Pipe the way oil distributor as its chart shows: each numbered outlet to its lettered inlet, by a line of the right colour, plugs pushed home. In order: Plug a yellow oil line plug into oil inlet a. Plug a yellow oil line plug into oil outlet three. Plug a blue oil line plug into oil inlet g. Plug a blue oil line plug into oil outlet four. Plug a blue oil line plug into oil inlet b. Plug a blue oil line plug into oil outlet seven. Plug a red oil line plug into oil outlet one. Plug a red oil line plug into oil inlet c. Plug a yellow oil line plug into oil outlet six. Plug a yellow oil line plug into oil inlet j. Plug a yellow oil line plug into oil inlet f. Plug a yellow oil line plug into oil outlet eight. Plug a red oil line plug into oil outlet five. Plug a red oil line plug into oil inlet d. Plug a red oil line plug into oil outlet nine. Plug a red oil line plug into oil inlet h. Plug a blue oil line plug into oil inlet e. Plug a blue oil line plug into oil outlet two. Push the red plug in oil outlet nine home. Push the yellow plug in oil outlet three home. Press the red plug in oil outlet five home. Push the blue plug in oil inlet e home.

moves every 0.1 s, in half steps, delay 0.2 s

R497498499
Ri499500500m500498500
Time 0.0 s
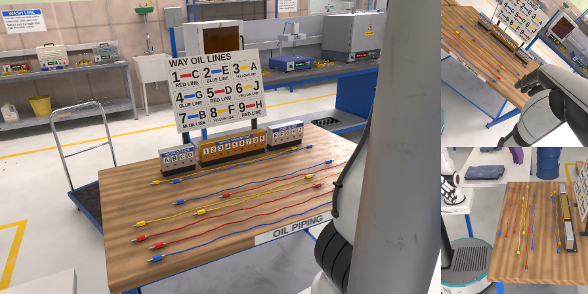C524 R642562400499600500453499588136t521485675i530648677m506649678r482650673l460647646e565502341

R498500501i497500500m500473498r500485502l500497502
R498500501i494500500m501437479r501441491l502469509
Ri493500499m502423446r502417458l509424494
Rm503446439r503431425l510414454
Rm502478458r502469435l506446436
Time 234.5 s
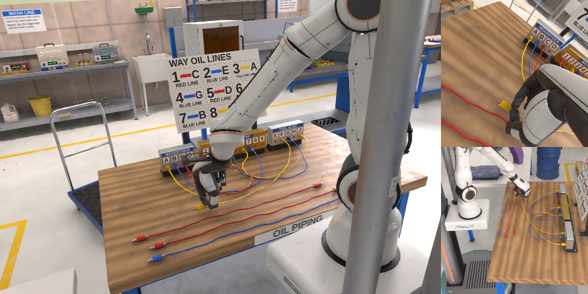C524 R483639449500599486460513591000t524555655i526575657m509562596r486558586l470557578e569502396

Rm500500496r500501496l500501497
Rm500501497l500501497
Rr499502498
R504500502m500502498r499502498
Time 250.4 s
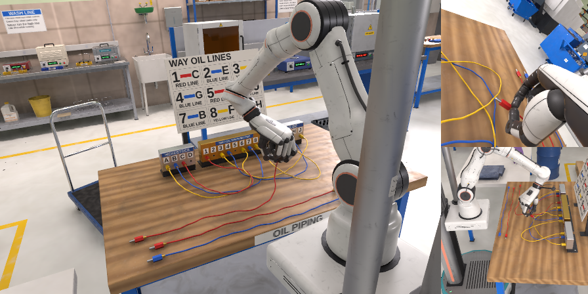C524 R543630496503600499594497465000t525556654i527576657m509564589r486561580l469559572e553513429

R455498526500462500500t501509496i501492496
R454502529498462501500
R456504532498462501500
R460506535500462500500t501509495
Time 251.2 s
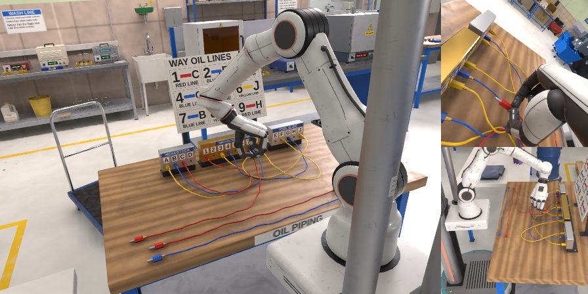C524 R523632510506600497597495523000t524556655i527576657m509564589r486561580l469559572e544517431

R477520550503482501500
R485516540
R492510524
R497504511
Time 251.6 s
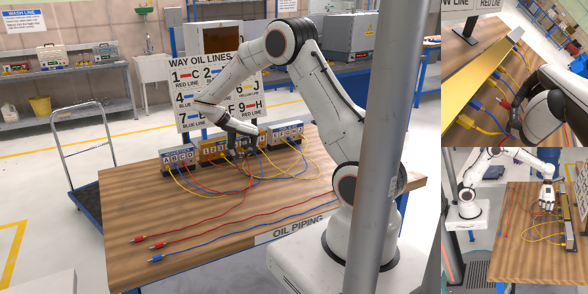C524 R516636521507600498591494540000t524556655i527576657m509564589r486561580l469559572e540523436

R502500503t501508496i501493496
R503498501501500502500t501505497i501495497
Rt501504498i501496498
Rm500500501
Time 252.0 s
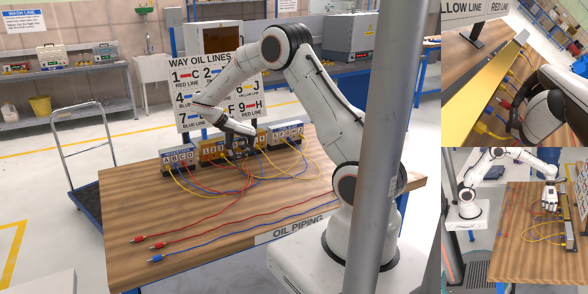C524 R515637524507600499592495540000t524556655i527576657m509564589r486561580l469559572e540524437

Ri500496498r499500500
R502500503
R501502509
R498502515
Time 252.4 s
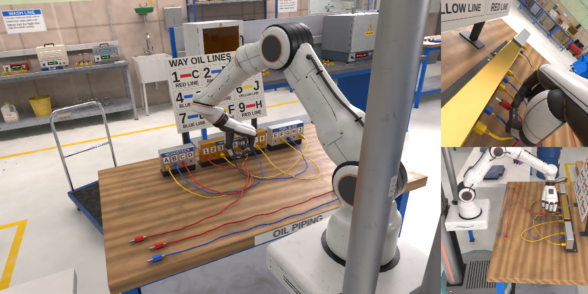C524 R515637524506600499592495540000t525556655i526576657m509564590r486561580l469559572e540524437

R495498518
R495496515
R497498511
hold
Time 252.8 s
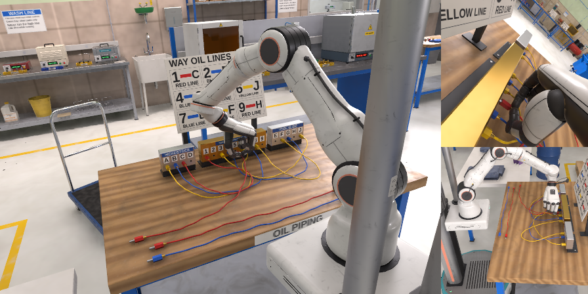C524 R514638528506600499592495540000t525556655i526575657m509564590r485561580l469559572e538526440

hold
hold
R499498503
R499498506
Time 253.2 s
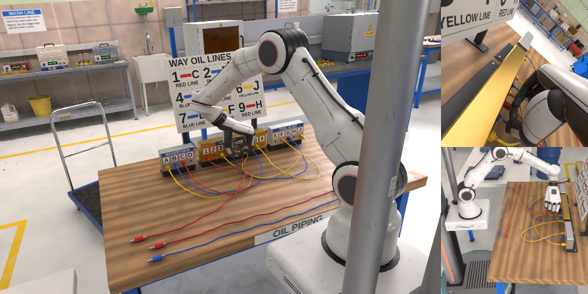C524 R514638529506600499592495540000t525556655i526575657m509564590r485561580l469559572e538526440

R496496509
R496496512t501505497
R495498515t501506497i501495497
R495500515t501507496i501494496
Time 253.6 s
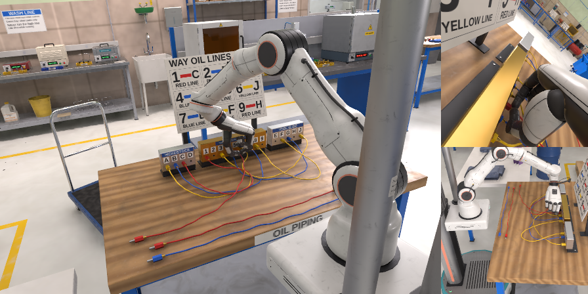C524 R513637530506600499592495540000t524556655i526576657m509564590r485561580l469559572e538528441

R497498514t502508496i501492496m500500499
Rt503509495i502491495
R498498508
hold
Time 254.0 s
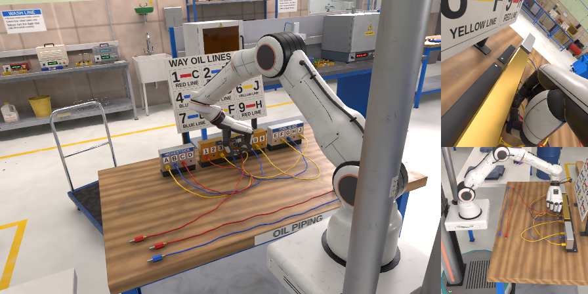C524 R512637532506600499592495540000t523556655i526576657m509564589r485561580l469559572e537529442

hold
Rt501505498i501495498
Rt499500500i500499500
Rt500499500i500501500
Rt500498500i500502500
Rt501497500i500503500
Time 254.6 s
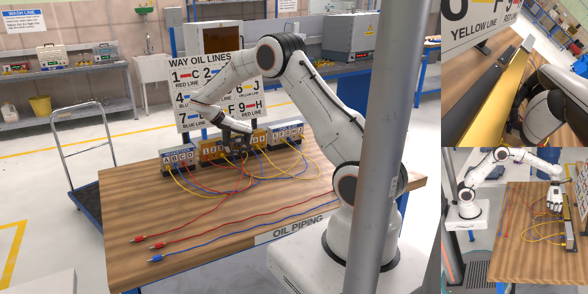C524 R512637532506600499592495539000t523555655i526577657m509564589r485561580l469559572e537529442

Rt501497500i500504500
Rt501493500i499507500m500499506r500497504l501497503
Rt501493500i499508500m500497510r501496505l500498504
Rt501494500i499507500m500497508r500498509l501497508
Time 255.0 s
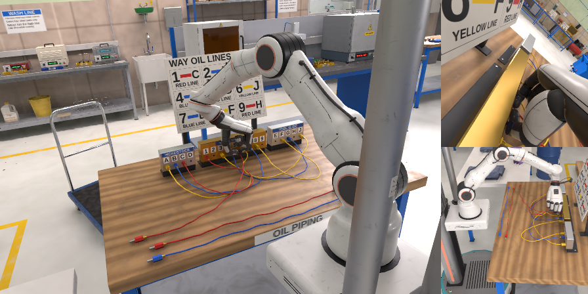C524 R512637532506600499592495540000t524552655i526580656m509563590r485560581l469559573e537529442

Rt501495501i499506501m500497506r500499507l501500505
R503502501m500499505r500499505l501500503
Rt502497501i499504502m500500503r500500503l501500502
R505500492t502498501i499503502m500501503r500500503l500500502
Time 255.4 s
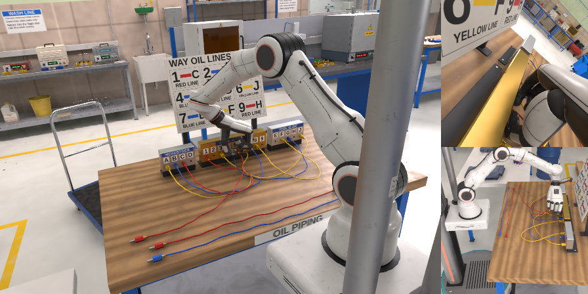C524 R512637533506600499591495540003t523548654i525585655m509559600r486557590l469557580e537529442

R505494482r500500503l500500502
R500482462498496501500i500501502m499501502r500500502l500500502
R488462439500486500500t500502500i500497500m499501502
R471458424501476502500t499503500
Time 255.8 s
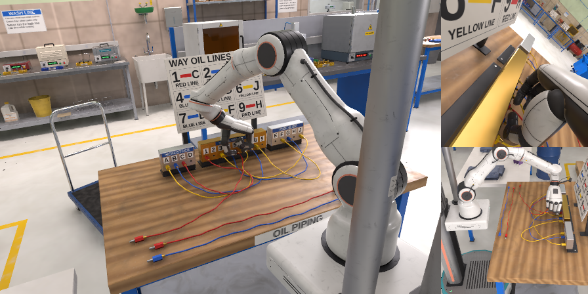C524 R512635529506600499591495541007t525546655i525588658m509560603r486557593l469556583e538526439

R454474413501468502500t499503500i500496499m500501502l501499501
R445490409501464502500
R441496410499464503500t500501500
R441498410499462503500
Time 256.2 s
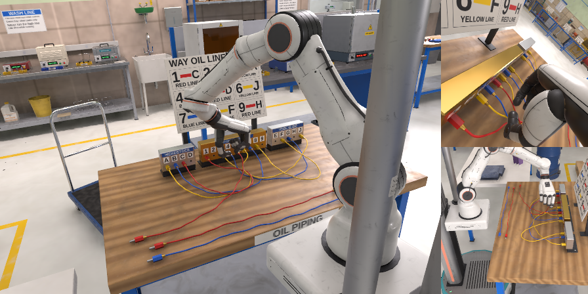C524 R503630510505600502579495561003t524549655i525585657m509561605r486557594l470555584e542515424

R441502410499462503500
R438502409498462504500
R438502409498462504500
R439502411498462504500
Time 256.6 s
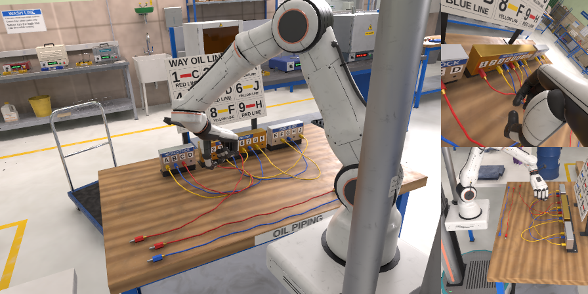C524 R489630491503600504558495581002t524549655i525584657m509561605r486557594l470555584e544510412

R440502412498464504500
R440502412496464505500
R439502411496462505500
R440502412498462504500
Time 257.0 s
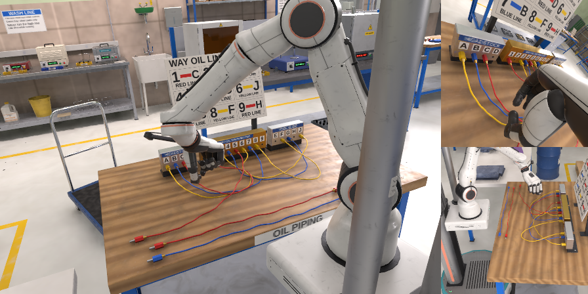C524 R474631471500600504533496594002t524549655i525584657m509561605r486557594l470555584e546508404

R438502414498462504500
R437502412495462503500
R438504414495462503500
R438508414496462505500
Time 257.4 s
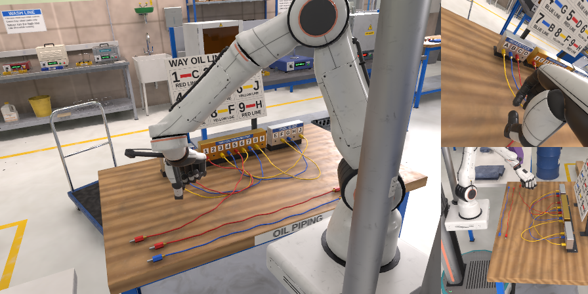C524 R460632451498600503504497600002t524549655i525584657m509561605r486557594l470555584e546507398

R439514415496462505500
R444524419495464503500
R455532432495470503500
R467534452495478503500
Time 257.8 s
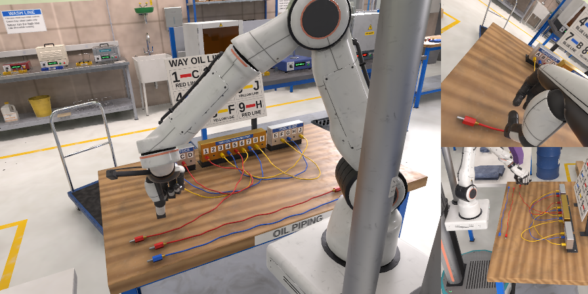C524 R447636432496600501476499597002t524549655i525584657m509561605r486557594l470555584e543508394

R482526471497488502500
R491516486
R498506497
R501500502499500503500
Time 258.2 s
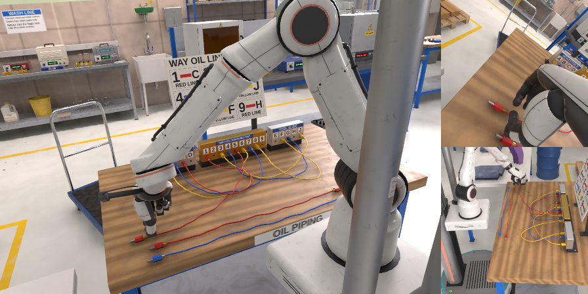C524 R442642424496600499465500594002t524549655i525584657m509561605r486557594l470555584e539510393

hold
hold
R500506500
R496516498
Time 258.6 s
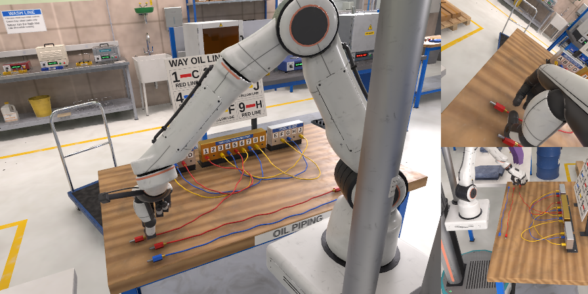C524 R442642424495600499465500594002t524549655i525584657m509561605r486557594l470555584e539510393

R493524497
R496526498498498501500
R500524500
R503518501
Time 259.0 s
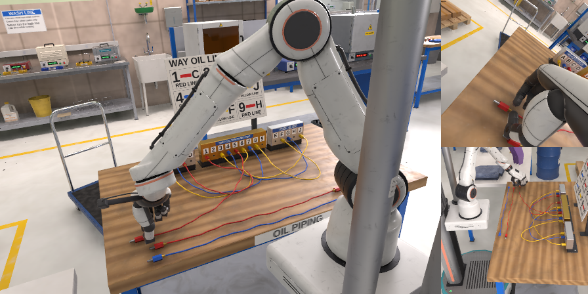C524 R440647424495600498465500594002t524549655i525584657m509561605r486557594l470555584e535512393

R502510499
hold
hold
R503498501i500498500
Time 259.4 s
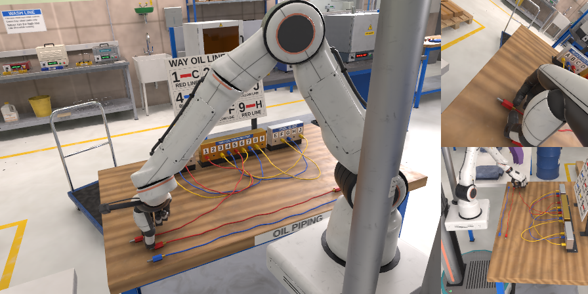C524 R440649424495600497465500593002t525550655i525584657m509561605r486557594l470555584e533513393

R503492501t500504500i501495500
Ri501494500
Rt500504500i501494500
Rt500504500i501494500
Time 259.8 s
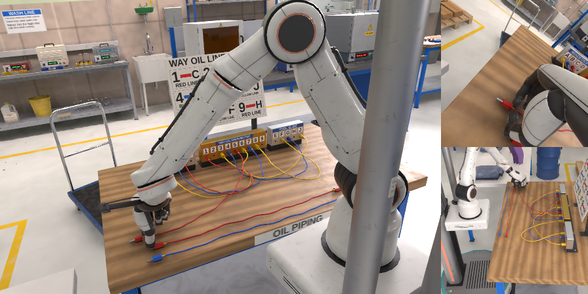C524 R440648424495600498465500594000t525552655i526580657m509561605r486557594l470555584e534512393

Rt500504500i500498500
Rt500499499i500500499
Rt500501498i500497497m500500499r500500499
R503494501t500502498i500495497m500500496r500501497l500501497
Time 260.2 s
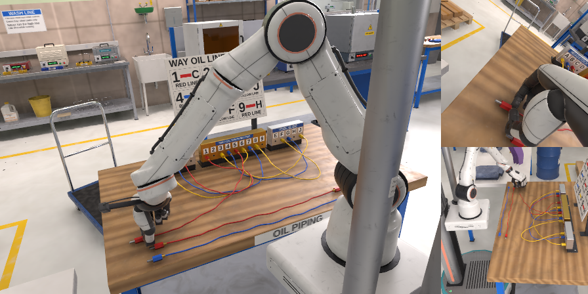C524 R440648424495600498464500593000t525555655i527577657m509561605r486557594l470555584e534512393

R503488501m500499495r500500496l501500496
R502478499t500503499m500500495r500500496l501501496
R500468500m500500495r500500496l501501496
R500462500m500500495r500500496
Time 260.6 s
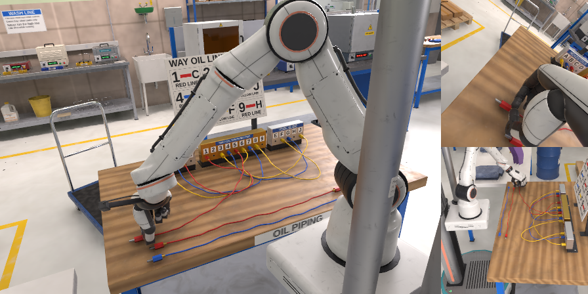C524 R440646424495600498465500594000t524554654i527575656m509561600r486557590l470556581e535511393

R503462501t501504498m500500496r500501496l500501497
R503476501m500500496r500501496l500501497
hold
Rm500501496r500501496l500501497
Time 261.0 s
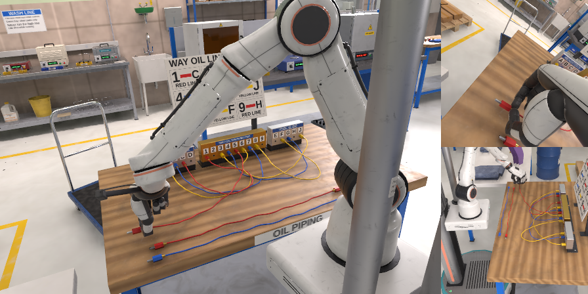C524 R440639424494600498464500593000t524555654i527575656m509561595r486558585l470558576e540509393

hold
Rm500501497r499501497l500501498
Rm500502498r499502498
hold
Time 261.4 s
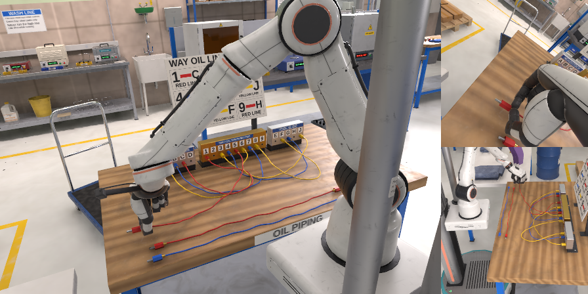C524 R440639424495600498464500593000t525555654i527575656m509563590r486559580l469559573e540509393

R504498502
hold
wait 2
R504496507500504500500
R510494515500508500500
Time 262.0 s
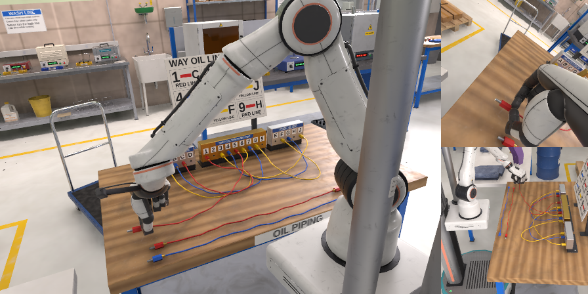C524 R440639424495600498464500593000t525555654i527575656m509564589r486560580l469559573e540509393

R517490527502514499500
R523486537502522499500
R530484547501530497500t501505498i501496499r500501499l500500499
R534482557501536497500i501495498
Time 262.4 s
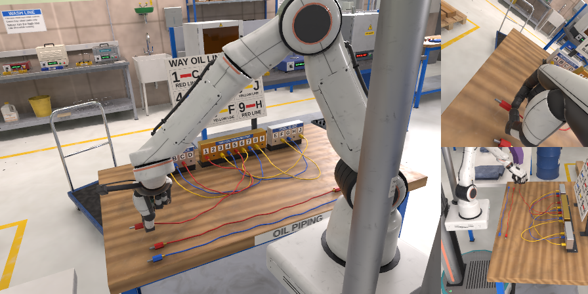C524 R443638428495600499472500596000t525555654i527575656m509564589r486560580l469559573e541509394

R536482560501538497500t501506497
R536482560501538497500t501507496i501494497
R537484562501538497500t501508495i501493496
R537484562500538496500t501509495
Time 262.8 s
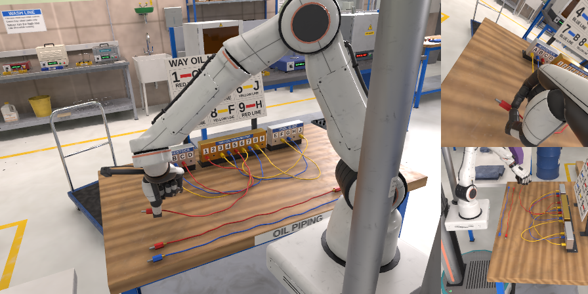C524 R450634441496600499499501600000t525555654i527575656m509564589r486561579l468559572e541509397

R537486562500538496500i502492496
R536488560502538496500
R537490562502536496500
R536490565501538497500
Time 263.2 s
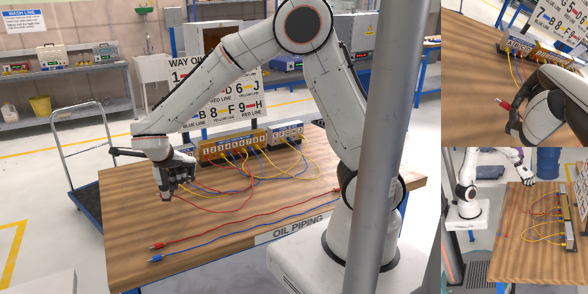C524 R458631454497600499528501596000t525555654i527575657m509564589r486561579l468559572e539510401

R537492562500538496500
R537496562500538496500
R536498565501538497500
R534502566501538497500
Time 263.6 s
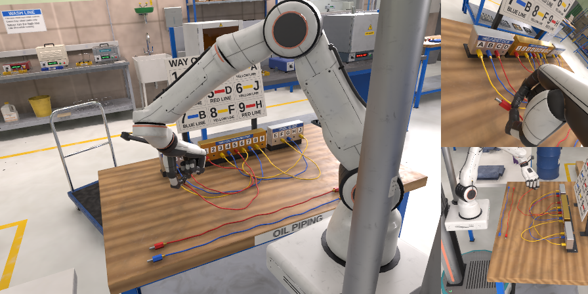C524 R466629468500600499555501584000t525555654i527575657m509564589r486561579l468559572e535513408

R530506566499538498500
R523508566499536498500
R518510569498538497500
R509516570499536498500
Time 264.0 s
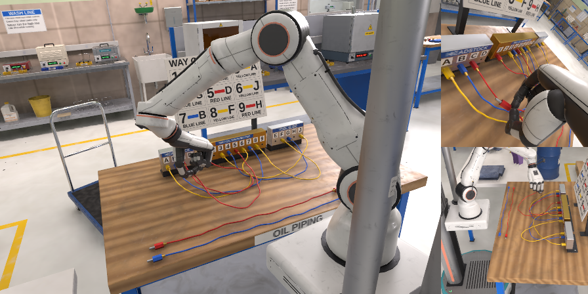C524 R472630483500600498577501564000t525555654i527575657m509564589r486561579l468559572e530519417

R499522574499530498500
R492524569501522497500
R489520554502512499500
R491512531
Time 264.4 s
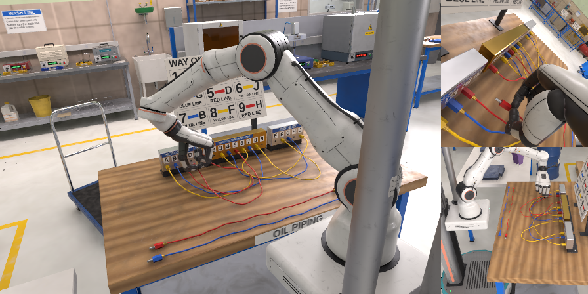C524 R473634499502600496590500543000t525555654i527575657m509564589r486561579l468559572e522532430

R496504517
R498500508
hold
R503498501501500502500
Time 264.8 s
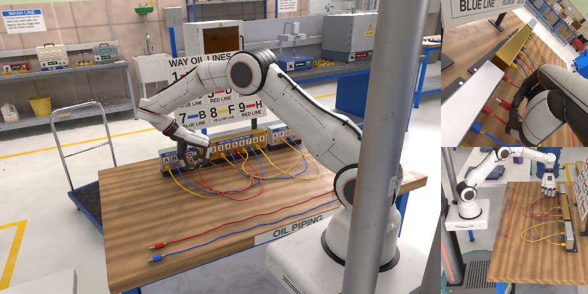C524 R471637505502600496592500540000t525555654i527575657m509564589r486561579l468559572e520536433

hold
R502498499
hold
R501500502
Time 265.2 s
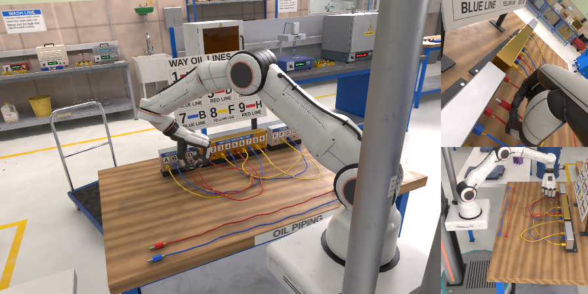C524 R471637506501600497592500540000t525555654i527575657m509564589r486561579l468559572e520536433

R501500509
R498500515
R495498518
R495498515
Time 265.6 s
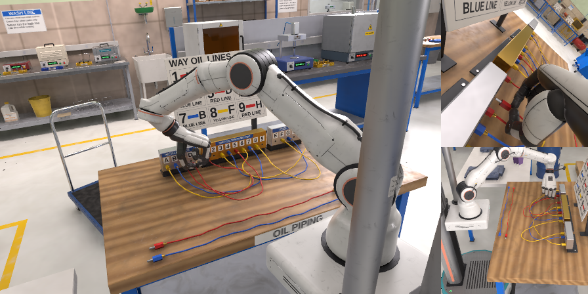C524 R470638507501600497592500540000t525555654i527575657m509564589r486561579l468559572e519538434

R497498511
hold
hold
Rt501506497i500494497
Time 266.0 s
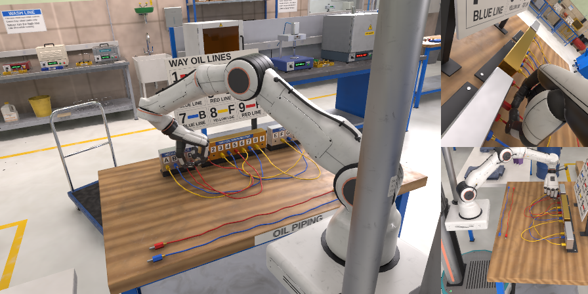C524 R469638510501600496592500540000t525555654i527575657m509564589r486561579l468559572e518540436

Rt501504498i500497498
Rl501500501
Rr500500501
Rm500499501
